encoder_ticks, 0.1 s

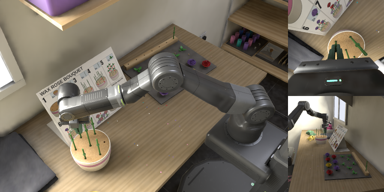R joints -51 65 38 0 76 94, 554 517 973, 0 0 -100, -67 -74 0, 5. Torso joints 525. Base. Camera -121 824 1988, 45 -47 -76, -72 -69 0
1462,2791,2482,2047,2915,3115,5,525,0,0,2048

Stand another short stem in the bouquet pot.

1462,2794,2479,2047,2916,3115,24,525,0,0,2048
